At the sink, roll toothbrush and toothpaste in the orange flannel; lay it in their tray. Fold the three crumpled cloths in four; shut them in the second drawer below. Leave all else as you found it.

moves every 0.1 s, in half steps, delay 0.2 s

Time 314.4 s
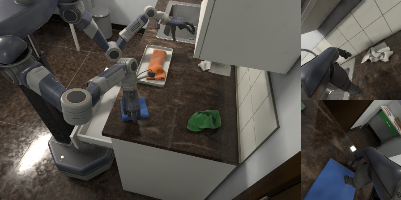C552 R491706388498600507519507402033t514523624i524571625m506571625r490540566l478539560e449637346 L555682513550587498413550503096t515512623i524396625m506394625r490459565l479461559e452699492

R497514500
R497506500
hold
hold
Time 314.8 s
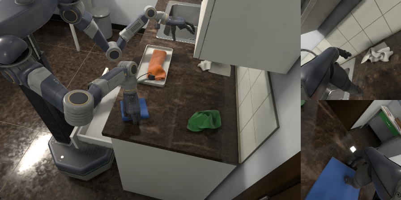C552 R491711388499600506519506402033t514523624i524571625m506571625r490540566l478539560e449640347 L555682513550587498413550503096t515512623i524396625m506394625r490459565l479461559e453699492

Rt501502500i500499500m500498500
Rt501509499i500496500m500496499r500500498l501500499
Rt501503500i500499500m500498500r499500500l501500500
Rt501509498i499495499m500495498r500500498l500500498
R499500498t500499500i500499500m500499500r500500501l500500501
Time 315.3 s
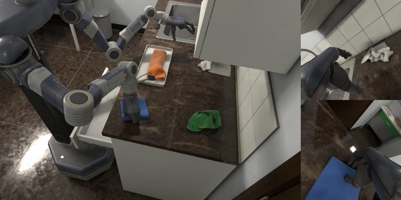C552 R491711388499600506519506402026t515528624i524569625m506568625r490540565l479539559e449640347 L555682513550587498413550503096t515512623i524396625m506394625r490459565l479461559e452699492

Rt500506499i500496499m500497499r500500499l500500499
R497500500t499498501i500501501m500501501r500500501l500500501
Rt500506499i500497500m500497500r500501499l500500499
Rt500497501i500502501m500501501r500500501l500500501
Rt500505499i500497499m500497499r500501500l501500500
Rt501512497i499493498m500494498r500500497l501501498
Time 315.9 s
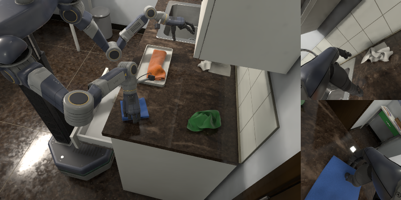C552 R491711388499600506519506402017t515533623i523565625m506565625r490540565l478539559e449640347 L555682513550587498413550503096t515512623i524396625m506394625r490459565l479461559e452699492

Rt502517494i499491497m499491497r500500497
Ri499493498r500500497l501500497
Rt501508497i500495499m500495499r500500497l500500498
Rl500500498
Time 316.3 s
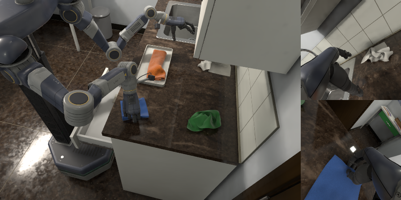C552 R491711388499600506519506402001t516543620i523559623m506559623r490540563l479540557e449640347 L555682513550587498413550503096t515512623i524396625m506394625r490459565l479461559e452699492

Rr500500497l500500498
Rt500509497i499494498m500495498r500501497l500501498
Rl500501498
Rr500501498l500501498
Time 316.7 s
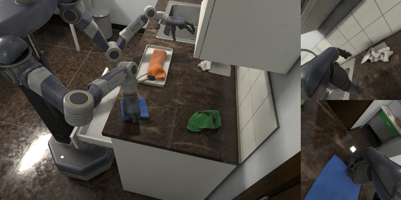C552 R491711388499600506519506402000t517543621i523559624m506558623r490540560l479540555e449640347 L555682513550587498413550503096t515512623i524396625m506394625r490459565l479461559e452699492

Rt500510496i499493498l500501498
Rm499494498r499501498
hold
Rr499501499
Rr500501499
Ri499493498
hold
Rt501511496
Rm500494498
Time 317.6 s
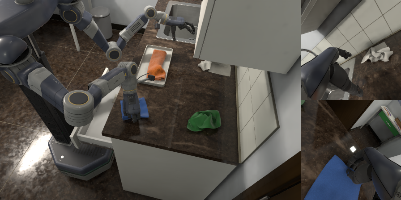C552 R491711388499600506519506402000t516543621i523558624m506557624r490543556l478542551e449640347 L555682513550587498413550503096t515512623i524396625m506394625r490459565l479461559e452699492

Ri499493498
Rt501512496
Ri499492497m500493497
hold
Rt501513495i499491497
hold
hold
Rm499492497
hold
hold
Ri498491497
hold
hold
Rt501514494
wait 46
R497492500503500500500
R497486502506500501500
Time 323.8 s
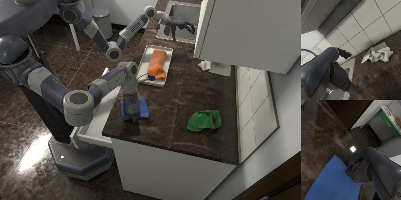C552 R491711388499600506519506402000t516543623i523558625m506556625r490543556l478542551e449640347 L555682513550587498413550503096t515512623i524396625m506394625r490459565l479461559e452699492

R498478504507500502500
R498472504508500501500
R496468505511500502500
R495466506511500502500e493484488
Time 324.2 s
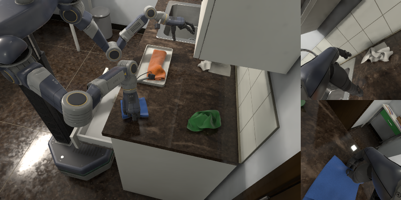C552 R491708389498600509519510402000t516543623i523558625m506556624r490543556l478542551e448639346 L555682513550587498413550503096t515512623i524396625m506394625r490459565l479461559e452699492

R495464506511500502500
R496464505511500502500
R495464506510500503500e493476490
R495462506510498503500e494458495 Le503500500
